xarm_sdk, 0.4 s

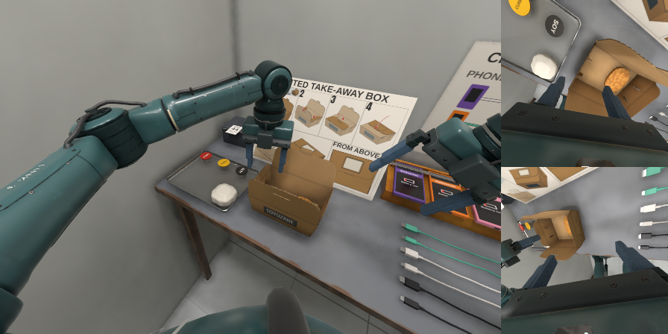R 401 -226 203, 19 43 -88, -34 -81 -47, 110. L 513 29 134, -3 1 -100, -10 -99 -1, 70. Base. Head 8 40. Camera 113 12 462, 76 11 -64, 14 -99 0
right.set_servo_cartesian([400.8, -225.7, 203.2, -151.8, -0.5, -23.3])
right.set_gripper_position(850)
left.set_servo_cartesian([512.7, 29.3, 134.5, -179.6, 1.6, -5.8])
left.set_gripper_position(543)
base.move(0.0, 0.0, 0.0)
head.move(8.1, 40.1)

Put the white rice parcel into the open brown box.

left.set_servo_cartesian([522.2, 117.0, 108.7, -179.2, -3.2, 5.4])
base.move(0.0, 0.2, 0.0)
head.move(8.2, 40.1)
